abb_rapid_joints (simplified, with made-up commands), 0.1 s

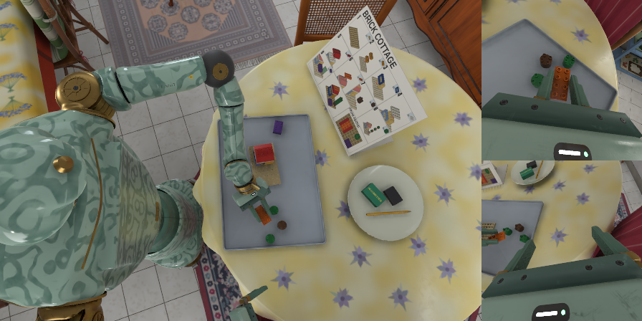R joints 5 59 -10 129 57 -62 -141, 465 -296 165, 72 26 -64, 34 -94 0, 110. L joints 96 19 -133 101 -5 -24 -66, 470 -26 74, 39 -68 -63, -86 -50 1, 31. Torso joints 307. Base. Camera 384 -83 1039, 2 25 -97, 100 -6 1
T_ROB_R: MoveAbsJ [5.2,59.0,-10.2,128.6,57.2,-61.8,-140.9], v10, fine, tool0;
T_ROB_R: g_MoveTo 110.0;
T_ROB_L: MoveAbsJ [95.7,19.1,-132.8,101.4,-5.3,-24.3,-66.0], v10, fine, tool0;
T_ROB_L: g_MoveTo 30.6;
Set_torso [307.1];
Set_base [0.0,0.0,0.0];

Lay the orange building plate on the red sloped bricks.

T_ROB_R: MoveAbsJ [5.2,59.0,-10.2,128.7,57.2,-61.8,-140.8], v10, fine, tool0;
T_ROB_L: MoveAbsJ [98.3,23.3,-132.5,108.6,5.0,-34.5,-65.7], v300, fine, tool0;
T_ROB_L: g_MoveTo 1.4;
Set_base [-0.1,0.0,0.0];
